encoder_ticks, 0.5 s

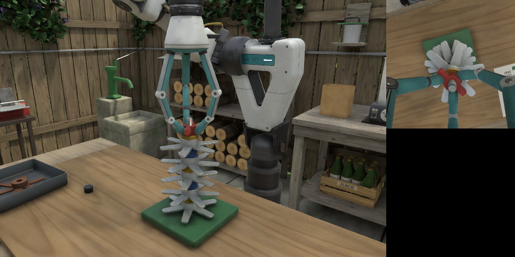R joints 125 8 -95 97 120 -87 38, 503 120 212, 0 -1 -100, 66 75 -1, 18, tips 0 -15 198, 19 6 199, -8 9 198. Torso joints 291. Base. Camera 873 512 376, -67 -68 -29, -71 70 -1
3473,2138,965,3146,3409,1060,2476,18,0,-15,198,19,6,199,-8,9,198,291,0,0,2048

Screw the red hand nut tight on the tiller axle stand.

3473,2137,964,3148,3410,1065,2493,22,0,-17,198,21,8,200,-9,10,198,291,0,0,2048
